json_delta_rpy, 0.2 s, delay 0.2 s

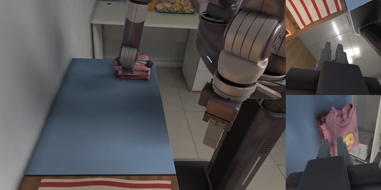R 395 -236 867, 0 -73 -69, 1 -69 73, 20. L 221 353 1050, -1 0 -100, -57 -82 1, 15. Base. Camera 410 660 1391, -9 -79 -60, -100 5 7

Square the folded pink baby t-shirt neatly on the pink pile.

{"right": {"position": {"x": -1.4, "y": -0.3, "z": 3.1}, "rotation": {"roll": 1.6, "pitch": 0.0, "yaw": -0.5}, "grip": 0.24}}
